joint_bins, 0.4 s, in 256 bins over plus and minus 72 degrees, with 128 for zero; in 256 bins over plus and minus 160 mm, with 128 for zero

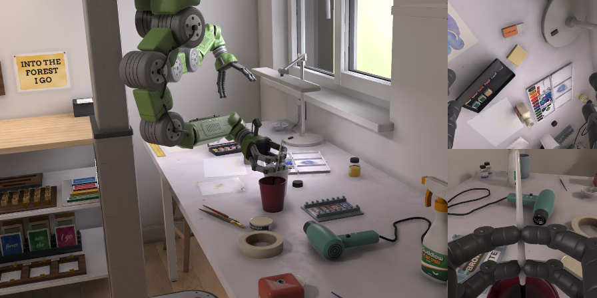R joints -35 -54 57 82 59 134 -40, 324 -304 144, 28 -91 -29, -96 -30 0, 0, tips 19 -9 130, 18 7 130, -18 8 131, -18 -10 130. L joints 55 12 69 29 145 156 -144, 448 512 237, 30 -40 -87, 75 -47 48, 126, tips 18 74 147, 18 -74 147, -18 -74 147, -18 74 147. Torso joints 708. Base. Camera -217 -1787 649, 24 93 -27, 96 -26 -5

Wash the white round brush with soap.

128 118 141 138 119 135 111 0 128 128 128 128 128 128 128 128 128 128 128 128 128 128 128 128 128 128 128 255 128 128 128 128 128 128 128 128 128 128 128 128 128 128 128 128
